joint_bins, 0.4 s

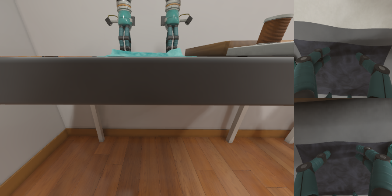R joints 136 38 -84 43 -79 97 36, 687 -105 23, 0 -1 -100, -100 1 0, 64, tips 0 -41 146, 12 40 147, -12 40 147. L joints 136 34 -84 36 -78 97 31, 695 94 24, -1 -1 -100, 100 -2 -1, 64, tips 0 41 146, 12 -40 147, -12 -40 147. Torso joints 240. Base. Head 0 23. Camera 176 0 1, 92 0 -39, 0 -100 0

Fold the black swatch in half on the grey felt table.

127 130 128 132 128 127 130 129 128 128 128 128 128 128 128 128 128 127 130 128 132 128 126 130 130 128 128 128 128 128 128 128 128 128 128 128 128 128 128 128
